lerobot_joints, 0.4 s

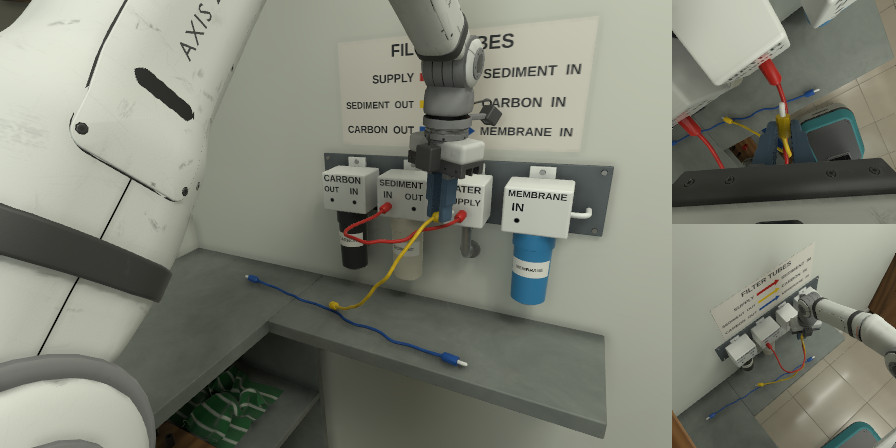R joints -4 35 88 5 55 21, 656 56 257, 3 8 -100, -35 -93 -8, 15. Torso joints 574. Camera 59 -200 483, 74 58 -35, 60 -80 -6
{"j1.pos": -3.8, "j2.pos": 34.9, "j3.pos": 88.4, "j4.pos": 5.2, "j5.pos": 54.6, "j6.pos": 21.4, "grip.pos": 14, "t1.pos": 574.0}

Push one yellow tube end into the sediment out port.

{"j1.pos": -9.5, "j2.pos": 37.6, "j3.pos": 86.4, "j4.pos": 2.6, "j5.pos": 55.7, "j6.pos": 12.2, "grip.pos": 0, "t1.pos": 574.0}
